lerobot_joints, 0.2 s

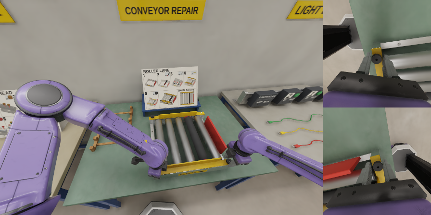R joints 124 90 41 130 -71 -94 -26, 365 -344 93, 0 0 -100, -100 -8 0, 34. L joints 120 15 54 129 -66 -60 19, 300 31 94, 0 0 -100, 99 -16 0, 34. Torso joints 767. Base. Camera 133 3 687, 72 3 -69, 4 -100 0
{"right_j1.pos": 123.7, "right_j2.pos": 89.5, "right_j3.pos": 41.0, "right_j4.pos": 129.7, "right_j5.pos": -71.5, "right_j6.pos": -93.7, "right_j7.pos": -25.7, "right_grip.pos": 36, "left_j1.pos": 119.6, "left_j2.pos": 14.6, "left_j3.pos": 53.6, "left_j4.pos": 129.1, "left_j5.pos": -66.0, "left_j6.pos": -59.8, "left_j7.pos": 19.0, "left_grip.pos": 36, "t1.pos": 766.5, "forward.pos": 0.0, "left.pos": 0.0, "turn_left.pos": 0.0}

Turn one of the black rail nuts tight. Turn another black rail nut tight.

{"right_j1.pos": 123.6, "right_j2.pos": 89.4, "right_j3.pos": 40.8, "right_j4.pos": 129.6, "right_j5.pos": -71.9, "right_j6.pos": -93.4, "right_j7.pos": -57.7, "right_grip.pos": 36, "left_j1.pos": 124.2, "left_j2.pos": 10.7, "left_j3.pos": 50.5, "left_j4.pos": 129.2, "left_j5.pos": -64.3, "left_j6.pos": -53.5, "left_j7.pos": 48.5, "left_grip.pos": 36, "t1.pos": 768.0, "forward.pos": 0.0, "left.pos": 0.0, "turn_left.pos": 0.0}
